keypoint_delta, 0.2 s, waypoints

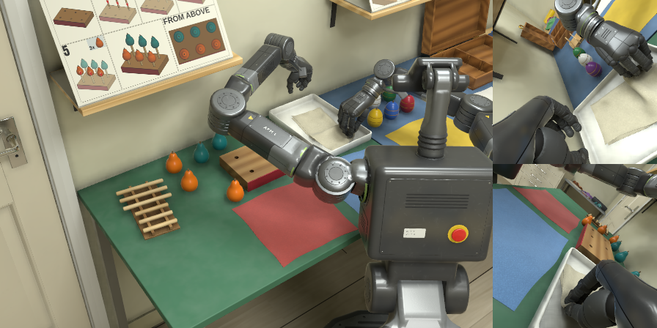R 338 1056 1487, -16 98 -11, -80 -20 -57, 0, tips 14 40 125, 21 49 125, 6 49 126, -12 47 122, -27 49 109. L 160 940 1577, -14 97 21, -82 0 -57, 25, tips 15 -27 125, 21 -67 126, 4 -66 125, -12 -67 121, -28 -69 109. Base. Camera 1083, 0 62 78, 100 0 0

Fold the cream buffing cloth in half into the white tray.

R500501500500499500500499500t506540477i497479488m499488493r500501500l500500500 L510505507498502495506501500t500500500i500500500m500500500r500500500l500500500 B500500500
